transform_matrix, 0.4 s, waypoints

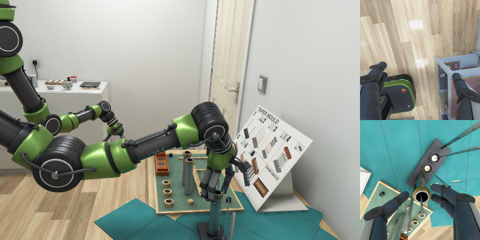R 763 -199 979, 0 -1 -100, -79 -61 0, 43, tips 0 -31 146, 12 30 146, -12 30 146. L 441 594 749, 1 0 -100, 96 -28 1, 126, tips 0 75 145, 12 -74 147, -12 -74 147. Base. Camera 532 -807 1407, 17 93 -33, 98 -17 5
right matrix: 0.612 -0.791 0.003 0.763 -0.791 -0.612 -0.009 -0.199 0.009 0.003 -1.000 0.979; gripper: 0.043; thumb: 0.000 -0.031 0.146; index: 0.012 0.030 0.146; middle: -0.012 0.030 0.146
left matrix: 0.282 0.959 0.010 0.441 0.959 -0.282 0.005 0.594 0.007 0.008 -1.000 0.749; gripper: 0.126; thumb: 0.000 0.075 0.145; index: 0.012 -0.074 0.147; middle: -0.012 -0.074 0.147
base: 0.000 0.000 0.000

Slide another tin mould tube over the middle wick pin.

right matrix: 0.612 -0.791 0.002 0.759 -0.791 -0.612 -0.009 -0.174 0.008 0.004 -1.000 1.050; gripper: 0.044
left matrix: 0.282 0.959 0.011 0.441 0.959 -0.282 0.006 0.594 0.008 0.009 -1.000 0.749
